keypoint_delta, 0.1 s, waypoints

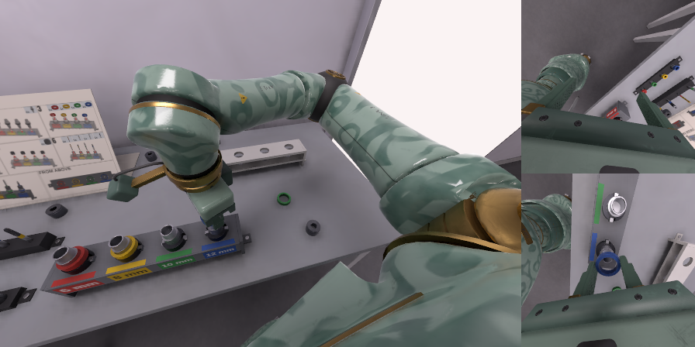R -95 291 178, -8 99 10, -62 -13 78, 41. L -455 197 -126, 0 100 0, -71 0 70, 110. Base. Head -34 46. Camera 1310, 0 72 70, 100 0 0

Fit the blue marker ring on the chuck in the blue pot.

R498502500493499507506502491 L500499501 B500500499 E501500
